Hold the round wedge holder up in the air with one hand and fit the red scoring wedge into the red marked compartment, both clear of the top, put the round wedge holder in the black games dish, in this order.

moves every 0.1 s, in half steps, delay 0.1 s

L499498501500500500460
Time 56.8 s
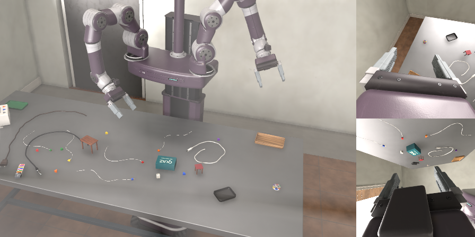C532 R445741644563564456553507585094e410635672 L615697642522563426405531498094e567600682

R499492501 L512508495503496503500
R499480501 L533524487510488507500
R500470500 L555540477516478509500
R501468499 L575550468519468512500
R500468500 L584554454520460510500
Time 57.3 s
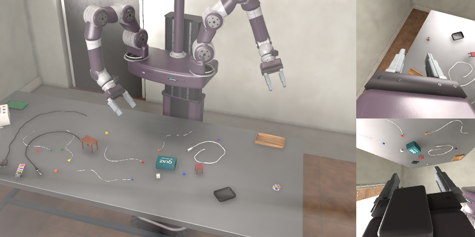C532 R445736644563564456553507584094e412632673 L623703639526571434404526490054e571602679

R500474500 L585552442517454508500
R500484500 L578546431513448504500
L568540421507446501500
R497498500 L546528431504454498500
L523516451501468499500
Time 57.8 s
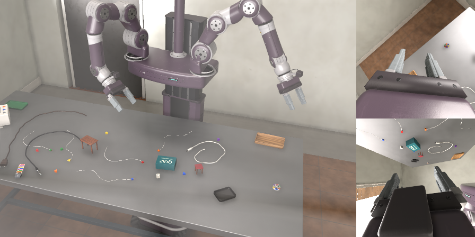C532 R446732644563564456553507584094e414627675 L644718621544580459415523453054e582612662

L510506468499478499500
L507504474497482497500
L507506474498482496500
L508510470499484499500
L503510467497484500500
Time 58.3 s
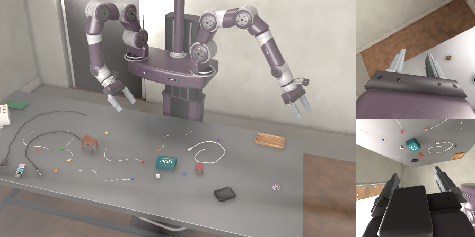C532 R445732644563564456553507585094e413627675 L647721612552579468426524437054e577622655

L496514456497474497500
L493516442494462495500
Re499500499 L486518431491456492500e474584460
L470524419488450489500
L453524412485446487500e480552423
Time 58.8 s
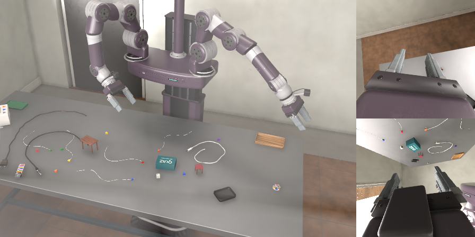C532 R445732644563564456553506584094e413626675 L645727596562577482449522417054e566647651

L435522417483448482500e477532415
Re497500497 L421518426482452478500e466534418
L409514440482456475500e456538426
Re499500499 L401508449480460474500e448540432
R499498504 L396502460480464471500e444536436
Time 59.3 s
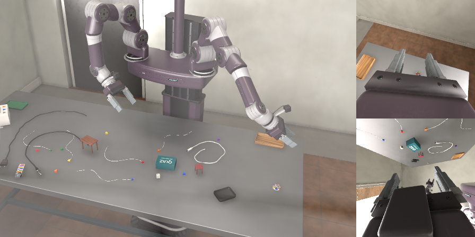C532 R445732643563564456553506584094e413626675 L625732577578563505495514401054e558658630

Re497500497 L406508472480468471500e446542446
Re496500496 L448538486485478478500e471554455
Re496500496 L490564496491488486500e494564468
Re496500496 L516562503e509554481
Re496500496 L522546506e512534489
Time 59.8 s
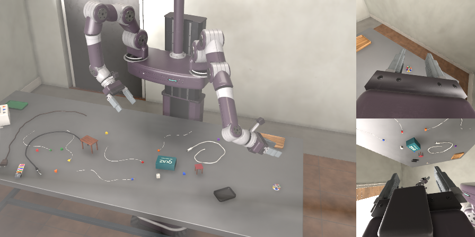C532 R445732643563564456553506585094e412626674 L610741571587547516518500402054e548671617

L515522508e508514494
L505506507500500500500
hold
L499496501
hold
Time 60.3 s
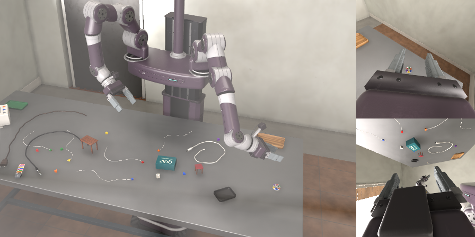C532 R445732643563564456553506585094e412626674 L613746572587547516518500402054e550676616

hold
R499498504 L502496504
L500496506
L499496504
R500498503
hold
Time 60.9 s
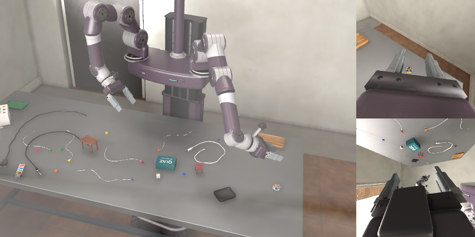C532 R445732644563564456553506585094e412626674 L613746572587547516518500402054e550675616

hold
R500504503 L500504503
R499516501e500518500 L500516503e500518500
R499532501e500534500 L499530501e500534500
R500546503e497546497 L497544503e500546500
R500548503e496548496 L499546501e500548500
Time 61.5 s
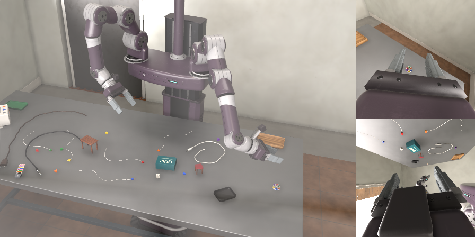C532 R445736644563564456553506585094e412630674 L613750572587547516518500402054e550679616

R499546504e499548499 L500546503e500546500
R499542504e501544501 L500542503e500544500
R500542503e500544500 L500542503e500544500
R500542503e501544499 L500540503e500544500
R499542501e500544500 L500540503e500542500
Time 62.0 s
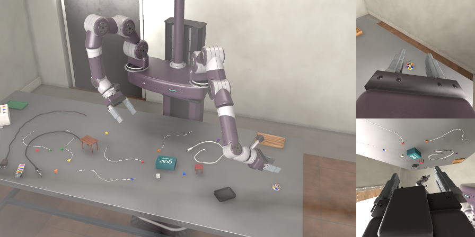C532 R445749644563564456553506585094e411643673 L613763572587547516518500402054e550692616

R499536501e503538503 L499536501e499540501
R500524503e506526505 L499524501e499530501
R500510503
hold
hold
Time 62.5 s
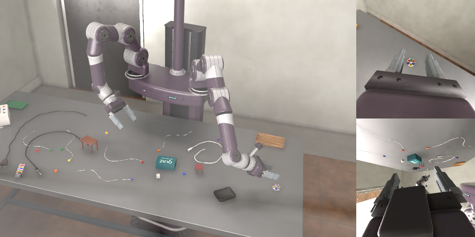C532 R445757644563564456553506585094e412651674 L613771572587547516518500402054e550700616

hold
hold
L509518508
L521540513500498500500
L528556514500496500500e519540490
